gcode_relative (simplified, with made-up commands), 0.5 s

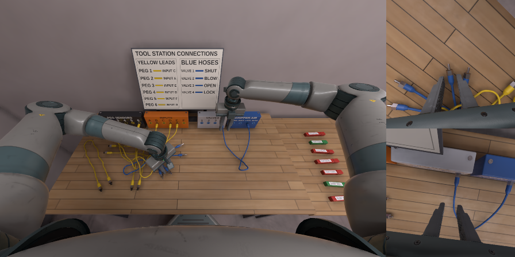R 584 -172 118, 0 0 -100, 0 -100 0, 30. L 396 140 13, 0 0 -100, -74 68 0, 30. Base. Head 0 52. Camera 131 0 701, 61 0 -79, 0 -100 0

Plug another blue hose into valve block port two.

T2 G91 G1 X-0.1 Y0.0 Z4.3 A0.0 B0.0 C0.0 S0.0
